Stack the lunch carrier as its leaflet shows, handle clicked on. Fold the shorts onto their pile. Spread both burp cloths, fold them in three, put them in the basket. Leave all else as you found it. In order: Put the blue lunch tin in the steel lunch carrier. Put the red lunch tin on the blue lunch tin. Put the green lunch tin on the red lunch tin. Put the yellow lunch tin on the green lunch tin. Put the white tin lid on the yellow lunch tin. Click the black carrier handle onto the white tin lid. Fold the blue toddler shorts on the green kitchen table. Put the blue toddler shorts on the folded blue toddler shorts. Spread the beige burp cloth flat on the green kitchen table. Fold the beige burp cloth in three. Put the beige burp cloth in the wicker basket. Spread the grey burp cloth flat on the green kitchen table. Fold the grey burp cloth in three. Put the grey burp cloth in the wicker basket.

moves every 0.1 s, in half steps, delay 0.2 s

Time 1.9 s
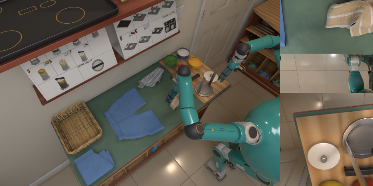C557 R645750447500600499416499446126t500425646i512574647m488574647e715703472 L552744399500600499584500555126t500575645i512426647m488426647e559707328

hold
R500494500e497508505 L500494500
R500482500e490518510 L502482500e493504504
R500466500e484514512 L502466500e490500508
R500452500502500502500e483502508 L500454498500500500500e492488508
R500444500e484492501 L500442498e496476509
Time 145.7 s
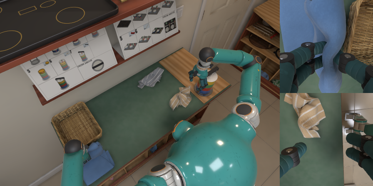C557 R576720406500600500555500416055t500463645i512535646m488536646e645687415 L423740309489598516441480578002t500514644i512495645m488495646e456659234

hold
L502502498508500507500
L503504493517500513500
L507504492520500516500
L507506492520500516500
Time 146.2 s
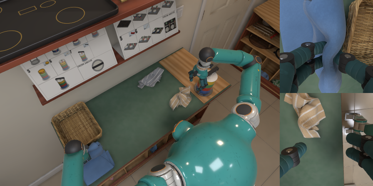C557 R576720406500600500555500416055t500463645i512535646m488536646e645687415 L423741309485597520442475578002t500514644i512495645m488495646e459655232

L505508493520500514500
L505506493520500514500
L505506493520500516500
L505506493520500516500
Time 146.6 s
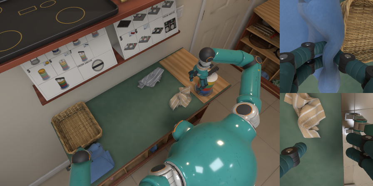C557 R576720406500600500555500416055t500463645i512535646m488536646e645687415 L424742307475590534446457572002t500514644i512495645m488495646e466648231

L507506492520500514500m500522488e514504479
L505506493521502514500e510532455
L503506493522502516500
L505508493520500516500
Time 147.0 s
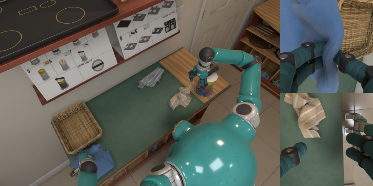C557 R576720406500600500555500416055t500463645i512535646m488536646e645687415 L425743306465581547451441565002t500514644i512495645m488495645e470648226

L505506493520498516500
L505506493518500517500
L502504491516500515500e523568448
L502504491515500511500e530578448
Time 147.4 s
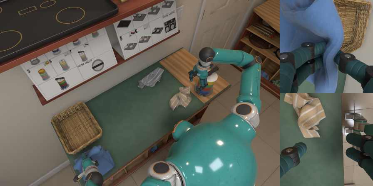C557 R576720406500600500555500416055t500463645i512535646m488536646e645687415 L426745305457568559459427554002t500514644i512495645m488495645e473661214

L503506493515500511500e538590449
L505508495515500511500
L504506499510502508500
L500502502505502503500
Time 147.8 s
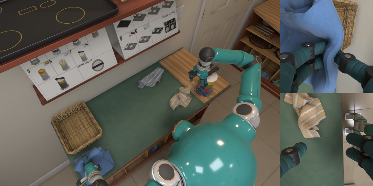C557 R576720406500600500555500416055t500463645i512535646m488536646e645687415 L426746304451557566466418546002t500514645i512495645m488495645e481680203

hold
L500500500
hold
hold
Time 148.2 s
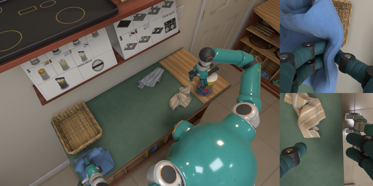C557 R576720406500600500555500416055t500463645i512535646m488536646e645687415 L426746304450553568468415543002t500514645i512495645m488495645e482683202

hold
hold
hold
hold
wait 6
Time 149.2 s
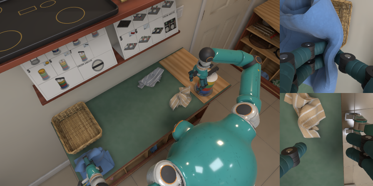C557 R576720406500600500555500416055t500463645i512535646m488536646e645687415 L426746304450553568468415543002t500514645i512495645m488495645e482683202

hold
hold
hold
hold
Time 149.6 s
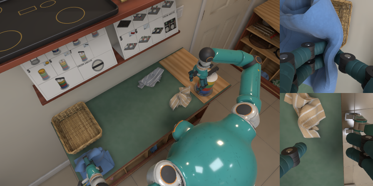C557 R576720406500600500555500416055t500463645i512535646m488536646e645687415 L426746304450553568468415543002t500514645i512495645m488495645e482683202

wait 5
L495484505493500495500
L492470510483500489500
L493468516478500484500
L496468517480498484500
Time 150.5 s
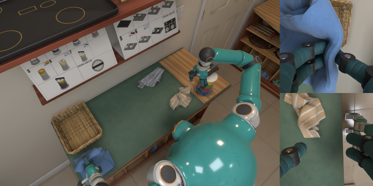C557 R576720406500600500555500416055t500463645i512535646m488536646e645687415 L426744304451557566466418546002t500514645i512495645m488495645e478674206

L494468518480498486500
L491468516480500486500
L492470518480500484500
L489472523482500483500
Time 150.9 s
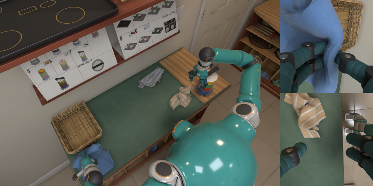C557 R576720406500600500555500416055t500463645i512535646m488536646e645687415 L424738307458573555457431558002t500514644i512495645m488495646e473658216

L481474535482500483500
L473474547480500486500
L468478558480500486500
L463482564480500486500
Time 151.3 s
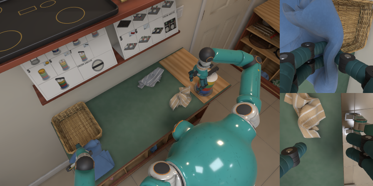C557 R576720406500600500555500416055t500463645i512535646m488536646e645687415 L421732313468584543450446568002t500514644i512495645m488495646e463659224

L461488564480500486500
L461492564483498487500
L463500564490498492500
L462506562495500495500
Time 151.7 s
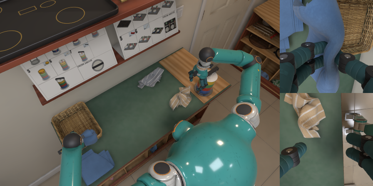C557 R576720406500600500555500416055t500463645i512535646m488536646e645687415 L413729327478593530445463575002t500514644i512495645m488495646e447670240

L465516553496500499500e470526568
L469526546496500501500e478522558
L480538531
L489550515500500500500
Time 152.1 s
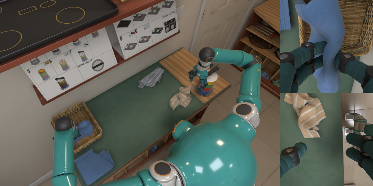C557 R576720406500600500555500416055t500463645i512535646m488536646e645687415 L405732339481595525444468576002t500514644i512495645m488495646e439677255

L497550503
L500552498
L503550497
L503544497
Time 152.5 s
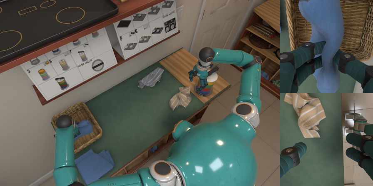C557 R576720406500600500555500416055t500463645i512535646m488536646e645687415 L403742342481595525444469577002t500514644i512495645m488495646e438681257

L502526498
hold
hold
hold
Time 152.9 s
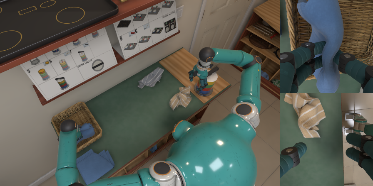C557 R576720406500600500555500416055t500463645i512535646m488536646e645687415 L403750342481595525444469577002t500514644i512495645m488495646e438683257

hold
hold
hold
hold
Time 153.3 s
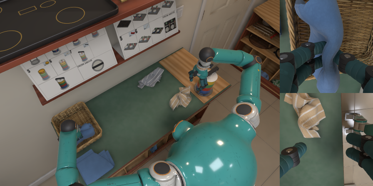C557 R576720406500600500555500416055t500463645i512535646m488536646e645687415 L403750342481595525444469577002t500514644i512495645m488495646e438683257

hold
hold
hold
hold
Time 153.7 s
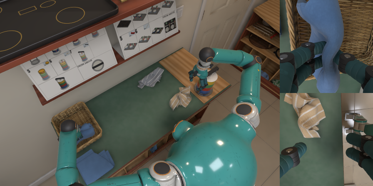C557 R576720406500600500555500416055t500463645i512535646m488536646e645687415 L403750342481595525444469577002t500514644i512495645m488495646e438683257

hold
hold
hold
hold
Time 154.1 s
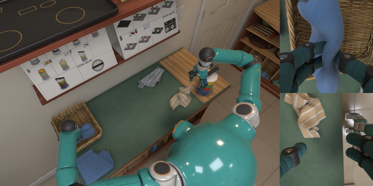C557 R576720406500600500555500416055t500463645i512535646m488536646e645687415 L403750342481595525444469577002t500514644i512495645m488495646e438683257

hold
hold
hold
hold
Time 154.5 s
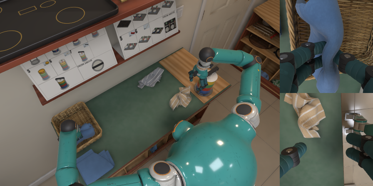C557 R576720406500600500555500416055t500463645i512535646m488536646e645687415 L403750342481595525444469577002t500514644i512495645m488495646e438683257

L503514495
L506528490
L507532486
L509526484
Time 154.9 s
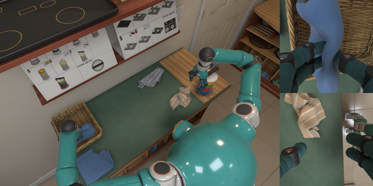C557 R576720406500600500555500416055t500463645i512535646m488536646e645687415 L404752341481595525444469577002t500514644i512495645m488495646e438683256

L514522479
L516520478
L517518474
L516514472
